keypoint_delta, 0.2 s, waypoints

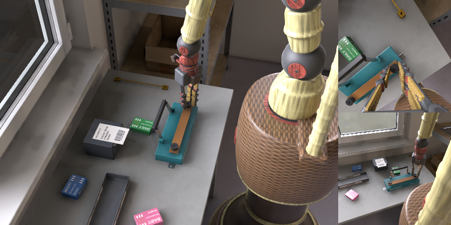R 55 1269 1262, 0 100 0, 78 0 63, 25. Camera 2098, -1 72 69, 100 1 0

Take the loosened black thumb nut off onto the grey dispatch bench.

R500499500507501500493501501
